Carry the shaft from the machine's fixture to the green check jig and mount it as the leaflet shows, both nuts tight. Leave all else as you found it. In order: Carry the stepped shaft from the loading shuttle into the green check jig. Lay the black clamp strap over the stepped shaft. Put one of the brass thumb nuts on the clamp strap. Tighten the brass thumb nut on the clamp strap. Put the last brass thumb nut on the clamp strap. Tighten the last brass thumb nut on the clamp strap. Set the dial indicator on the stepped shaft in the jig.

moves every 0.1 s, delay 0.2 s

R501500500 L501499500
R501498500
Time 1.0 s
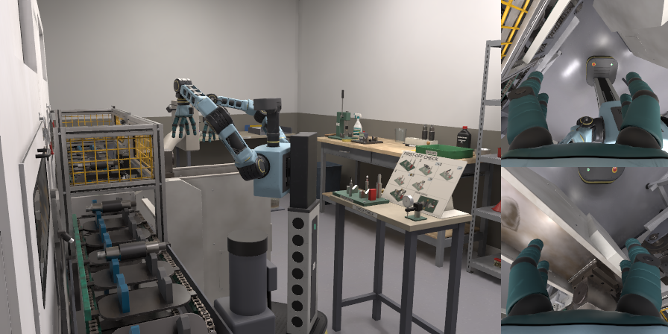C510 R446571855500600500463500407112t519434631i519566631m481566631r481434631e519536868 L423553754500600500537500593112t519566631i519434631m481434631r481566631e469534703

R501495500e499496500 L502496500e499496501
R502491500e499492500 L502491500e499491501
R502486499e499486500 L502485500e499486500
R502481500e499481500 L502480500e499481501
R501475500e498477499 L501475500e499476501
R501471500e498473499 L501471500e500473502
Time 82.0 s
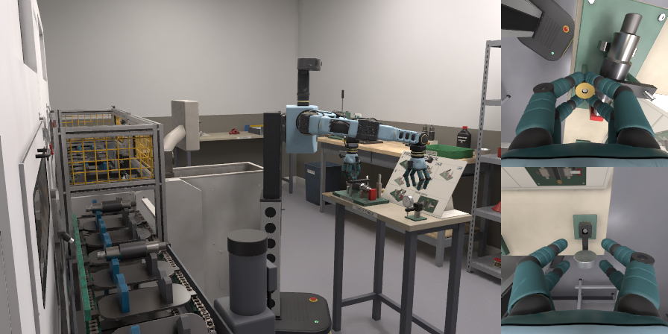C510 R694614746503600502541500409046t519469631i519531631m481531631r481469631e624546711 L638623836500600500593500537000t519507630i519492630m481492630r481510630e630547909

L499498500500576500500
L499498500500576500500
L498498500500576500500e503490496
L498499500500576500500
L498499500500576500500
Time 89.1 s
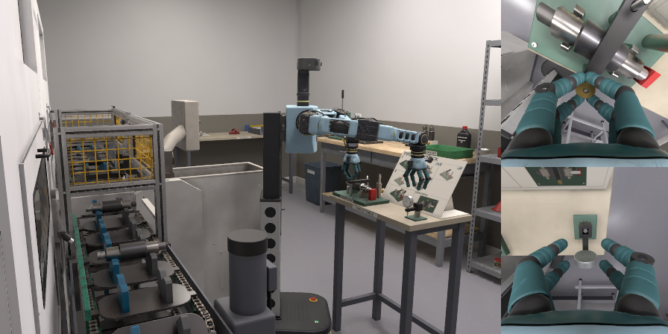C510 R694614746503600502541500409046t519469631i519531631m481531631r481469631e624546711 L638623836500600500572500431000t519508629i519494630m481493630r481510630e631544908

L498498499500576500500e502491497
L498498499500576500500
L497498499500577500500
L497498499500577500500
L497498499500577500500e502491496
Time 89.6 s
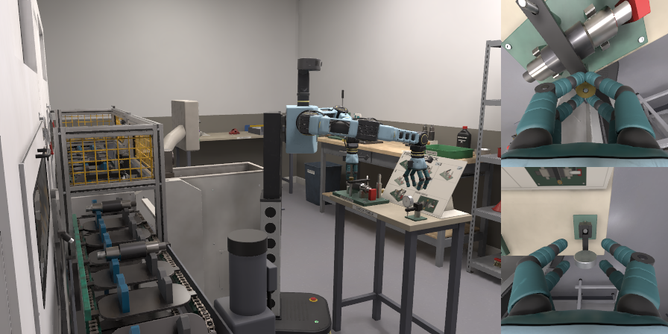C510 R694614746503600502541500409046t519469631i519531631m481531631r481469631e624546711 L638623836500600500477500403000t519508629i519494630m481493630r481510630e632541907

L497498499500576500500
L497498499500576501500
L496498500500576501500
L496498500500576501500e502491495
L496498500500576500500
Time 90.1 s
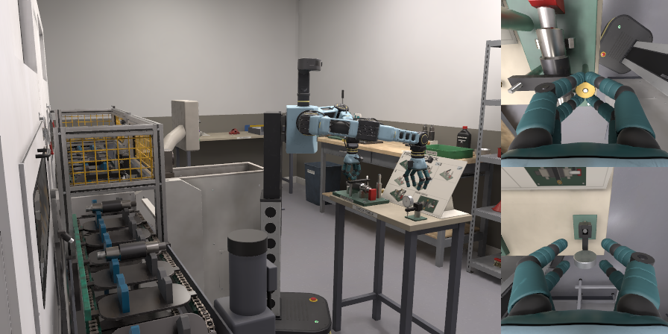C510 R694614746503600502541500409046t519469631i519531631m481531631r481469631e624546711 L639623836500600500402500482000t519507629i519494630m481492630r481510630e633537906

L497498500500576500500
L497498501500576500500t499497499i500508496m500509496r500492497
L497498501500576500500t499502501i500501499m500502499r500498499
L497498501501551500500t499507502i500492501m500494501r500504501
L497498501501507500500t499509502i500490501m500492501r500507501e501497499
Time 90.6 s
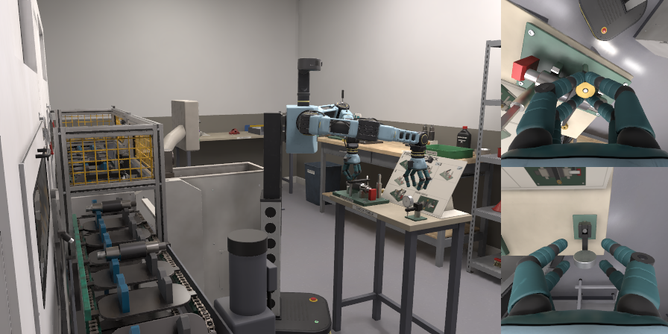C510 R694614746503600502541500409046t519469631i519531631m481531631r481469631e624546711 L639623835500600500427500569000t519507629i519494630m481492630r481510630e633535904

L498499501500465500500t499510501i500489501m500492500r500507501
L498499500500439500500m500493500r500506501
L499500500500428500500t500502500i500497500m500497500r500502500
L499500500500425500500t500499500m500499500e500506501
L499500501500424500500i500501500m500501500r500499500
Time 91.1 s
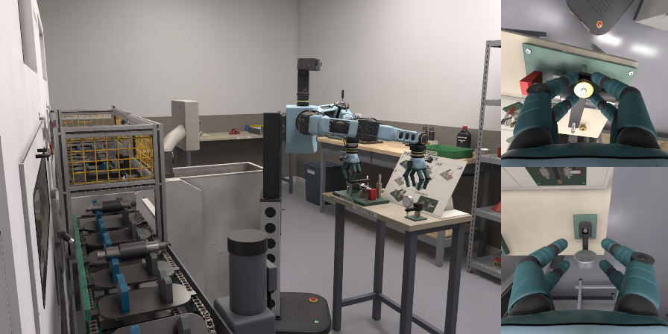C510 R694614746503600502541500409046t519469631i519531631m481531631r481469631e624546711 L638623836500600500427500568019t518518631i519482631m481482631r481517631e633535905

L499500501500424500500
L499500501500424500500
L499500500500424499500e499506503
L499499500500424499500
L499499500500424499500
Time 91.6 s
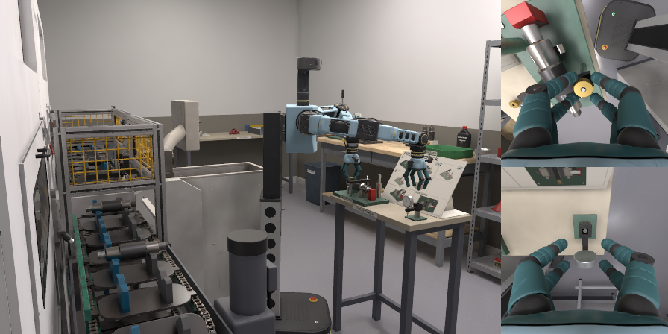C510 R694614746503600502541500409046t519469631i519531631m481531631r481469631e624546711 L638623836500600500404500471017t518517631i519483631m481483631r481517631e632538906

L499499500500424500500
L499500500500424500500e499508502
L499500501500424500500
L499500500500424499500
L499499500500424499500e499506502
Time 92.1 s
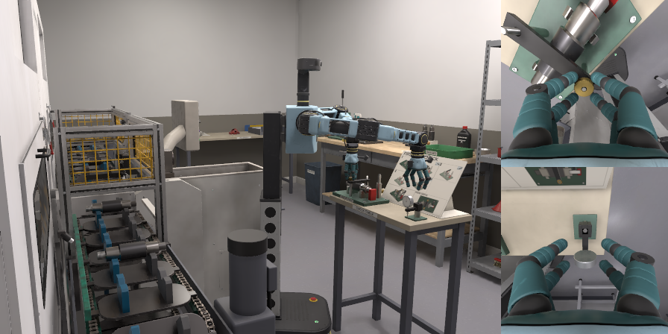C510 R694614746503600502541500409046t519469631i519531631m481531631r481469631e624546711 L638623836500600500477500403017t518516631i519483631m481483631r481517631e632541907

L498500500500424500500
L499499500500424500500
L499500500500424500500
L499500500500424500500e499508500
L499500501500425500500
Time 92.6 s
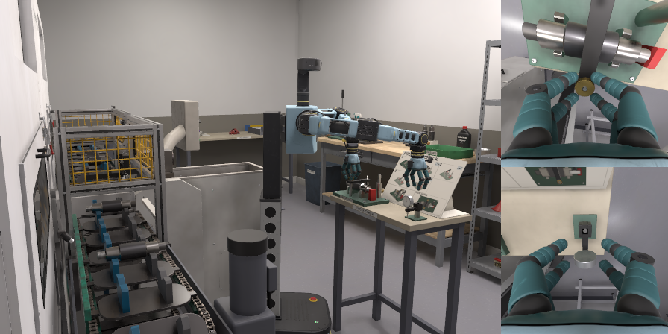C510 R694614746503600502541500409046t519469631i519531631m481531631r481469631e624546711 L638623836500600500573500431017t518516631i519483631m481483631r481517631e631544908

L499500500500425500500
L499499500500424500500e499505501
L498500500500424500500
L499499500500424500500
L499500500500424500500t500496500i500505500m500505500r500495500
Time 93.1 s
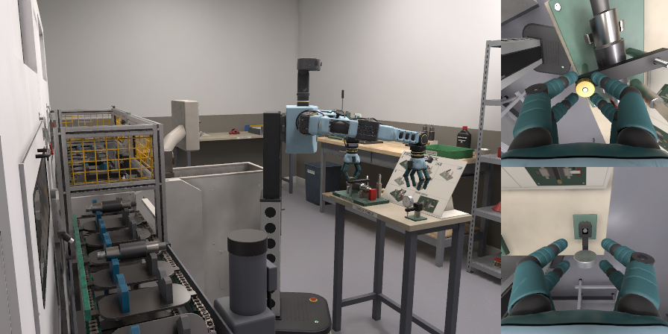C510 R694614746503600502541500409046t519469631i519531631m481531631r481469631e624546711 L638623836500600500598500518017t518516631i519483631m481483631r481517631e630547909

L499500501500424500500
L499500501500436500500t500496500m500505500r500495500e498506502
L499500501500459500500t500495500i500505500m500505500r500499500
L498500500500480500500i500505500m500501500r500501500
Lt500495500i500505500
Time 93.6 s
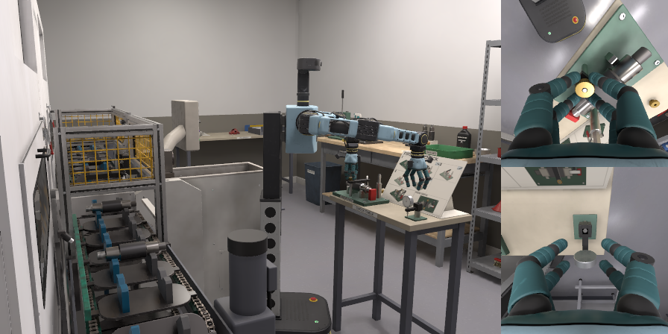C510 R694614746503600502541500409046t519469631i519531631m481531631r481469631e624546711 L638623836500600500530500596009t518513631i519487631m481487631r481512631e629550910

Lt500499500i500505500m500499500
Li500505500
Lt500497499i500504498m500506498r500494498
L499499500500504500500t500493497i500508496m500511496r500489496
L499499500500523500500t500490496i500511494m500515494r500485494
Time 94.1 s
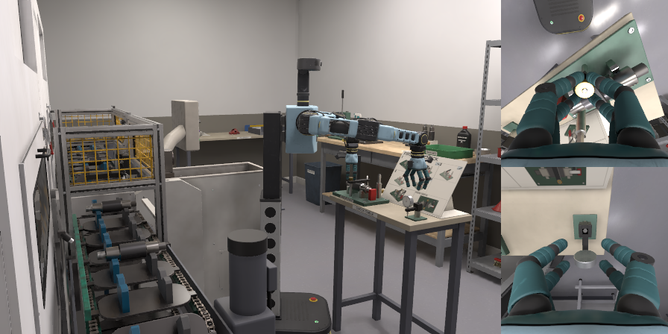C510 R694614746503600502541500409046t519469631i519531631m481531631r481469631e624546711 L638623836500600500519500598001t518510631i519493632m481488631r481513631e629550910

L499499500500546500500t500492496i500511494m500513494r500487494
L499499500500563500500t500492497i500512494m500512495r500487495
L499499500500572500500m500512495e503491498
L499499500500575500500
L499499500500576500500
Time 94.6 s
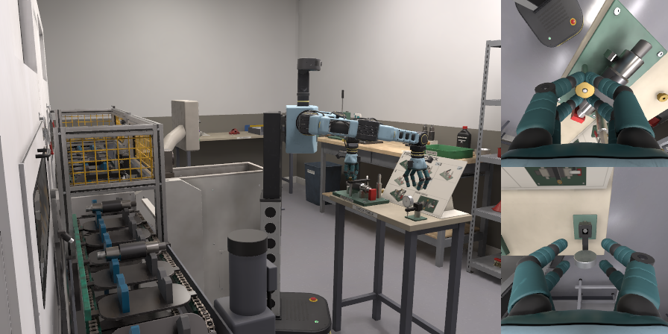C510 R694614746503600502541500409046t519469631i519531631m481531631r481469631e624546711 L638623836500600500562500578000t519507630i519493631m481491630r481510630e630549909

L499499500500576500500e503489498
L499499500500576500500
L499499500500576500500
L498499500500576500500
L498499500500576500500e502493498
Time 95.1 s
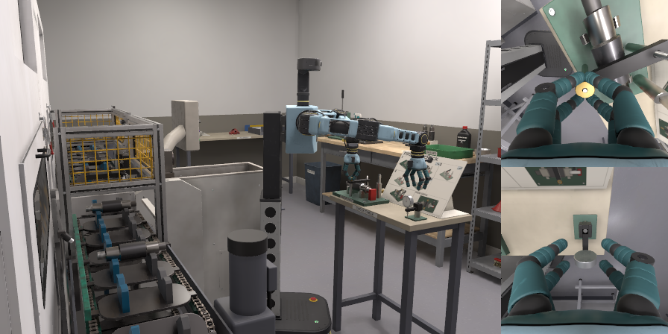C510 R694614746503600502541500409046t519469631i519531631m481531631r481469631e624546711 L638623836500600500597500476000t519507630i519493631m481492630r481510631e631545908

L498499499500576500500
L498499499500576500500e503491497
L498498499500576500500
L498498499499576500500
L498498499500576500500e502492497
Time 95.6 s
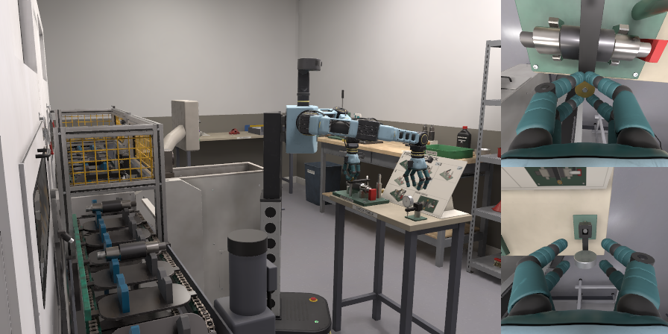C510 R694614746503600502541500409046t519469631i519531631m481531631r481469631e624546711 L638623836500600500538500407000t519506630i519493631m481492630r481510631e631543907

L497499500500576500500
L497499500500576500500
L497498500500576500500e502490496
L497498500500576500500
L497498500500576500500
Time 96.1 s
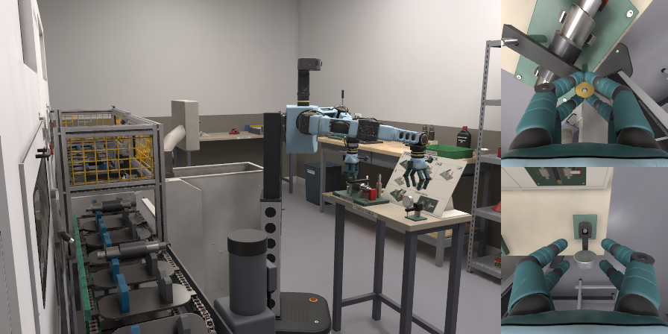C510 R694614746503600502541500409046t519469631i519531631m481531631r481469631e624546711 L638623836500600500431500427000t519506630i519493631m481492630r481510631e632539906

L497499500500576500500
L497499501500576501500
L498498501500576501500e501491497
L498498501500576500500
L498498501500576500500t499494497i500512494m500511495r500489495
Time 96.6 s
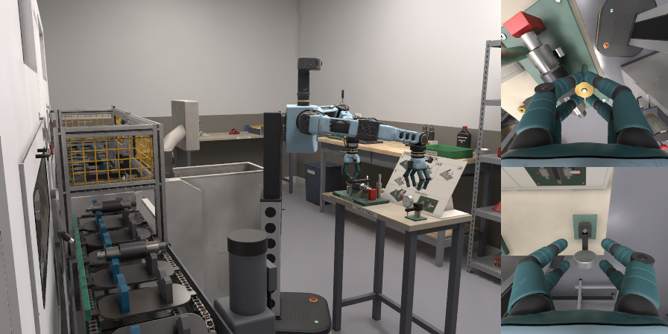C510 R694614746503600502541500409046t519469631i519531631m481531631r481469631e624546711 L638623836500600500401500513000t519506630i519493631m481492631r481509631e633537905

L498498501500576500500t499501499i500505497m500504497r500496497
L498498501500569500500t499513501i500490500m500490500r500509500
L498498500501530500500t500521501i500481500m500482500r500518500e502496496
L498498500501485500500t500521501i500479501m500481501r500519501
L499499500500449500500i500484500m500484500r500514500
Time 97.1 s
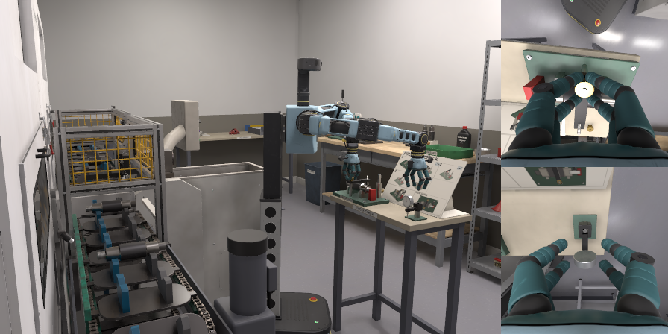C510 R694614746503600502541500409046t519469631i519531631m481531631r481469631e624546711 L638623836500600500460500592014t518516631i519486631m481485631r481516631e633534904

L499500500500432500500t500505500i500493500m500493500r500506500
L500500501500426500500m500498500e499506503
L499500501500425500500
L499500500500424499500t500499500
L499500500500424499500
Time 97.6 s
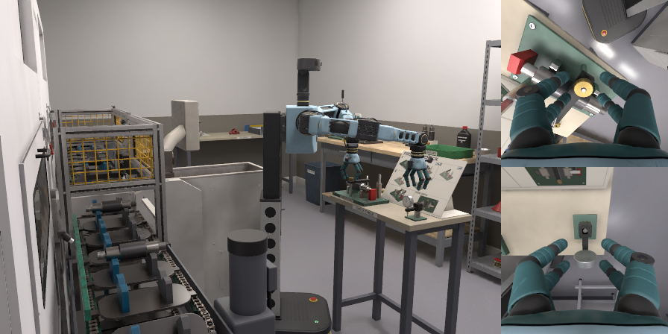C510 R694614746503600502541500409046t519469631i519531631m481531631r481469631e624546711 L638623836500600500409500542041t519529631i519471631m481471631r481529631e633535905

L499500500500424499500e499507503
L499500500500424500500
L499500501500424500500
L499500501500424500500e499507501
L499499500500424499500
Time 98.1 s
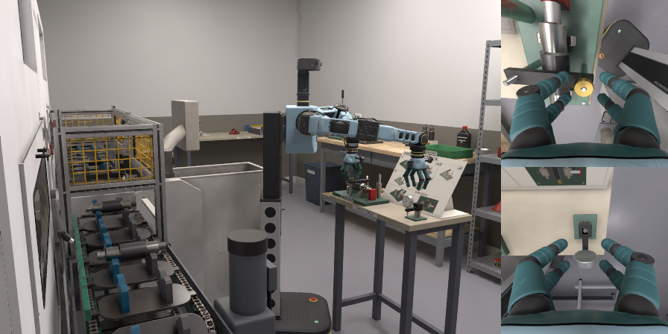C510 R694614746503600502541500409046t519469631i519531631m481531631r481469631e624546711 L638623836500600500424500435041t519528631i519471631m481471631r481529631e632539906

L499499500500425499500
L498499500500425499500
L498500500500424500500e499507502
L498500500500424500500
L499500500500424500500
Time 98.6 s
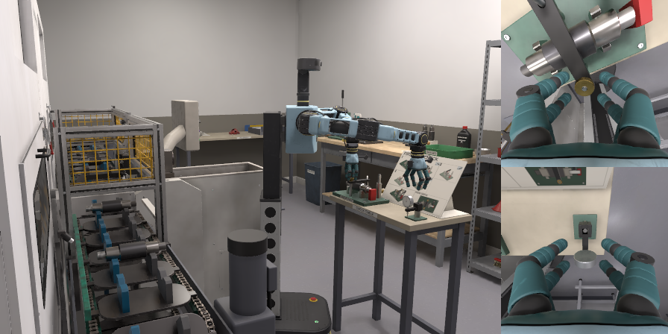C510 R694614746503600502541500409046t519469631i519531631m481531631r481469631e624546711 L638623836500600500518500402041t519528631i519471631m481471631r481529631e632542907

L499499500500424500500
L499500500500424500500e499505502
L499500500500424499500
L499500501500424500500
L499500500500424500500
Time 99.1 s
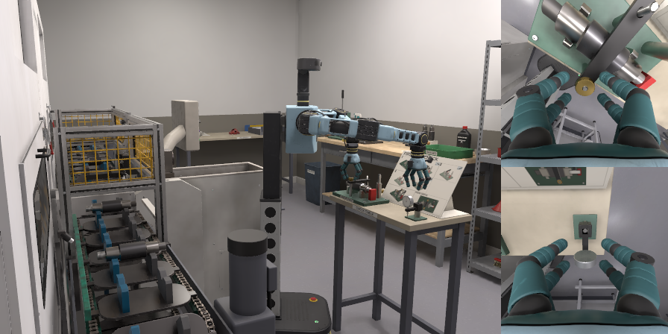C510 R694614746503600502541500409046t519469631i519531631m481531631r481469631e624546711 L638623836500600500590500457041t519528631i519471631m481471631r481529631e631544908

L499499500500424500500
L499500500500424500500e499507500
L499499501500424500500
L499500500500425500500
L499500500500428500500
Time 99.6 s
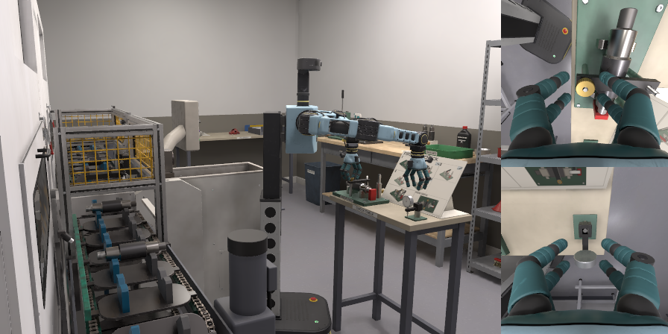C510 R694614746503600502541500409046t519469631i519531631m481531631r481469631e624546711 L638623836500600500582500557041t519528631i519471631m481471631r481529631e630547909

L499500500500447500500
hold
hold
hold
hold
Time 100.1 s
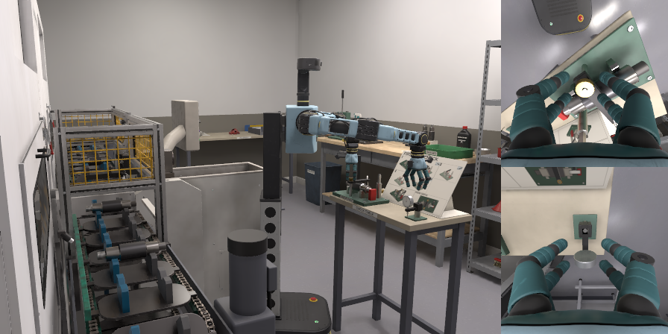C510 R694614746503600502541500409046t519469631i519531631m481531631r481469631e624546711 L638623836500600500520500598041t519528631i519471631m481471631r481529631e629551910

hold
L508501499
L516501497t500493500i500506500m500506500r500494500
L516501497t500487500i500512500m500512500r500488500
Lt500487500i500512500m500512500
Lt500494500i500507500m500507500r500490500
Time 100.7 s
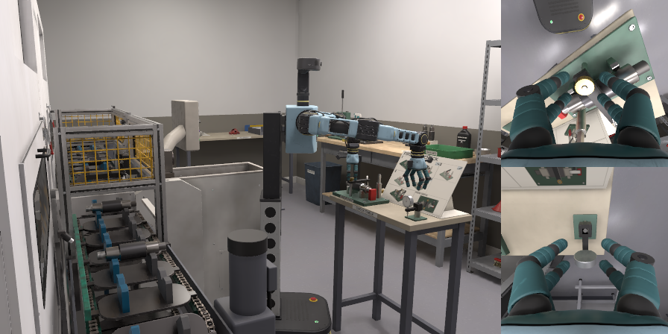C510 R694614746503600502541500409046t519469631i519531631m481531631r481469631e624546711 L641623835500600500519500598035t519525631i519474631m481474631r481526631e630551908

Lt500500499i500500499m500505500r500495500
Lt500491497i500511497m500508498r500493498
Lt500480492i500528488m500524489r500478490
Lt499470485i500541476m500535477r500466478
L500500499500503499500t499468482i500544471m500533475r500467476
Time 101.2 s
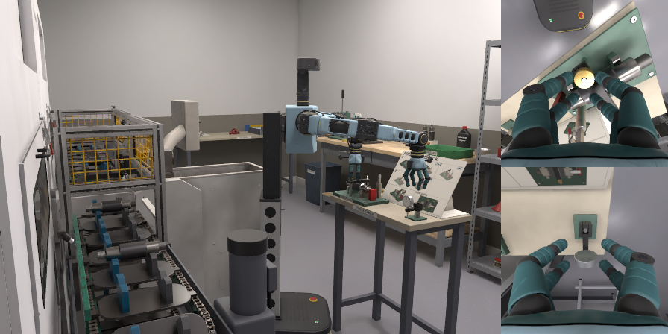C510 R694614746503600502541500409046t519469631i519531631m481531631r481469631e624546712 L642623835500600500519500598024t519520632i519479631m481486630r481514630e630551908

L500500497500517499500t499470484i500541474m500525482r500475482e504494495
L499500493500535500500t500472486i500540476m500523484r500477484
L498499491500549500500i500540475
L496499491500556500500i500541475r500476483
L494499491500558500500
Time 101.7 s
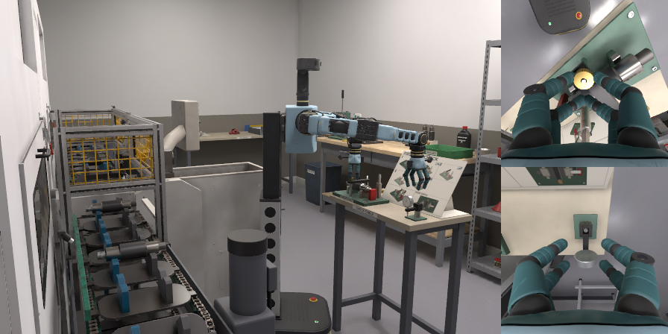C510 R694614746503600502541500409046t519469631i519531631m481531631r481469631e624546712 L642623834500600500540500592021t519518631i519480631m481495626r481505627e631549907

L493499492500559500500
L491499493500559500500e505494493
L490499494500559500500e504494495
L489499495500559500500e504491496
L489499497500559500500
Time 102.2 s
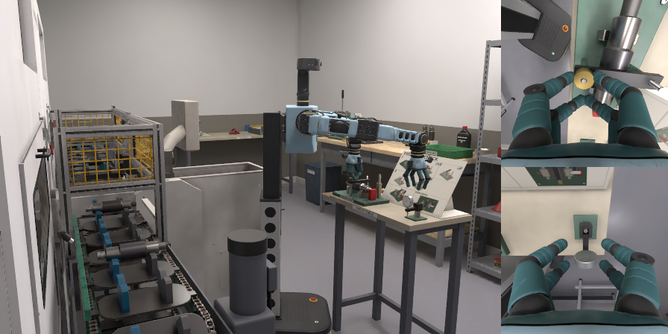C510 R694614746503600502541500409046t519469631i519531631m481531631r481469631e624546712 L640623832500600500590500544021t520518631i519480631m481495626r481505627e633548905

L488499498500560500500
L488499500500560500500
L488499502499560500500
L488499503499559500500e499491502
L489499505500559500500
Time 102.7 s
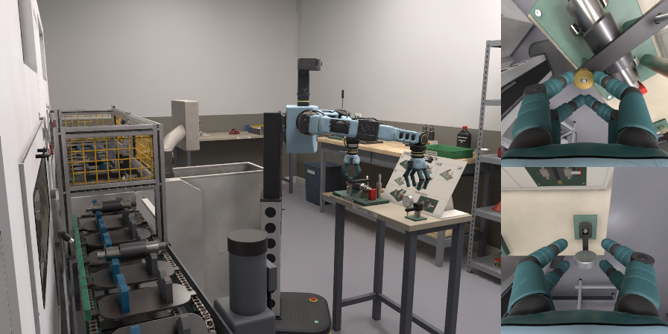C510 R694614746503600502541500409046t519469631i519531631m481531631r481469631e624546711 L637624832500600501591500458021t520518631i519480631m481495626r481505627e633545904

L490499506500559500500
L491499507500559500500
L492499508500559500500
L494499509500559500500
L495499510500560500500e496490504
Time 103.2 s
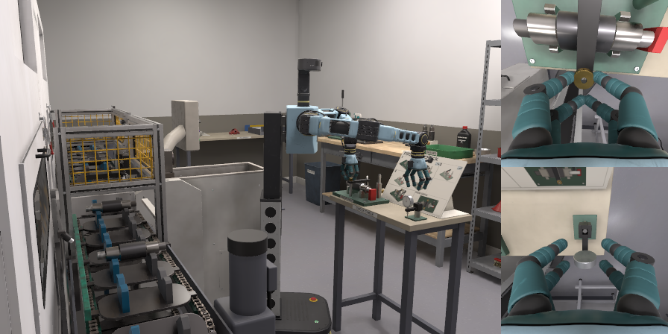C510 R694614746503600502541500409046t519469631i519531631m481531631r481469631e624547711 L635624834500600500540500408021t520518631i519480631m481495626r481505627e633542906

L497499510500560500500e496489505
L498499510501558500500e497491504
L499499509501552501500e497493505
L500499508500546501500t498473487i501541475r500477484
L501499508500541501500i501541475
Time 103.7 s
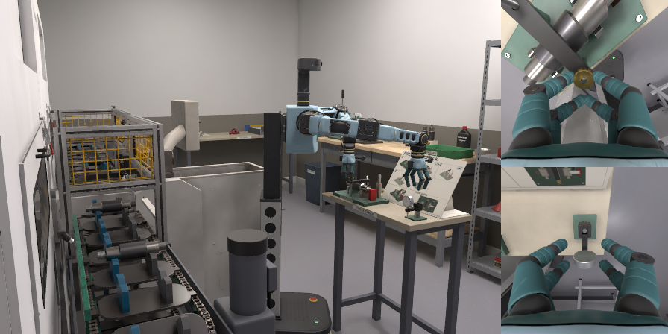C510 R694614745503600502541500409046t519469631i519531631m481531631r481469631e624546711 L635624837501600500455500411021t520518631i519480631m481495626r481505627e631539908

L501499507500539500500i501541475
L501499507500538500500i501541475
L501499506500535500500i501540475
L500499506500526500500t499473487i501540475
Li501540475
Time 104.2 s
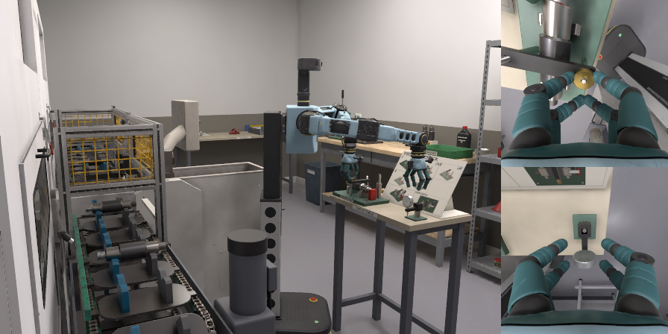C510 R694614745503600502541500409046t519469631i519531631m481531631r481469631e624546711 L636623839500600500417500444021t520518631i519480631m481495626r481505627e630537909

L498499505i501540475
Li502540475
Li502540475
Li502540475
Lt499486495i501523491m500512493r500488493
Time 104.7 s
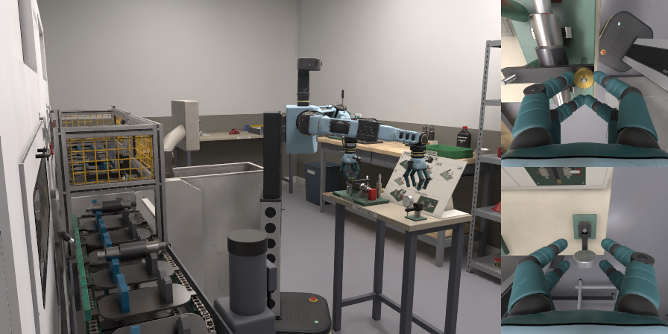C510 R694614745503600502541500409046t519469631i519531631m481531631r481469631e624546711 L637623840500600500407500463022t520518631i519480631m481495626r481505627e630537909

Lt501500500i500501500m500499500r500499500
Lt500502500i500498500m500498500r500502500
Lt500504500i500496500m500496500r500504500
Lt499510500i500490500m500486502r500515502
Lt499511499i500489499m500483503r500518503
Lt499506499i500495499m500483503r500517503
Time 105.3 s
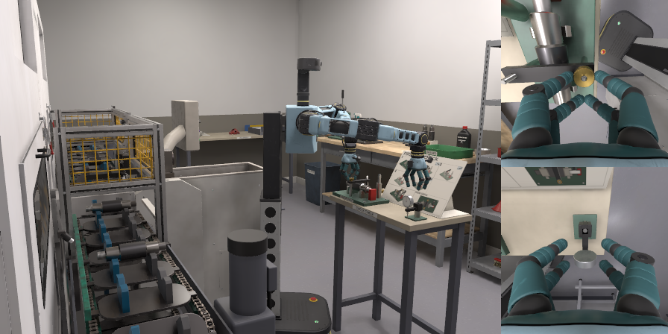C510 R694614746503600502541500409046t519469631i519531631m481531631r481469631e624546711 L636623840500600500407500464029t520522631i519477632m481492627r481508627e630537910

Lt499501500m500488502r500511502
Li500502500
Lm500496501r500504501
L499496500
L499490500
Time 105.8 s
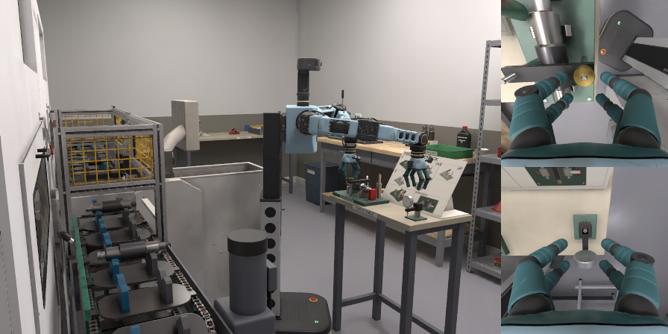C510 R694614746503600502541500409046t519469631i519531631m481531631r481469631e624546711 L636623840500600500407500464043t519529631i519470631m481473630r481527631e630537910

L500478501500498500500t500495500i500505500m500504500r500495500
L501464502500494500500r500495500e492482506
L509460507500488500500t500495500i500505500r500495500
L523466515500482500500t500497499i500505499m500504499r500495499
L539477524500477500500t500488496i500518494m500517495r500482494
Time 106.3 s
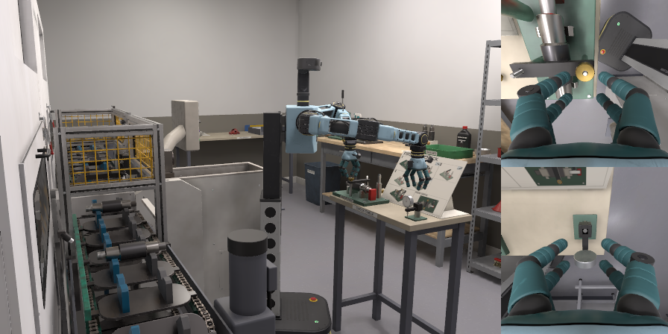C510 R694614746503600502541500409046t519469631i519531631m481531631r481469631e624546711 L637616841500600500408500461034t519525631i519474631m481475631r481525631e627533912

L550487531500475500500t500496499i500506499m500505499r500494499
L557494535500474500500t500490497i500515495m500514496r500485495
L559497537501475500500t500506502i500492503m500493503r500509503
L560499538501475500500
L560499538501475499500r500511503e504501496
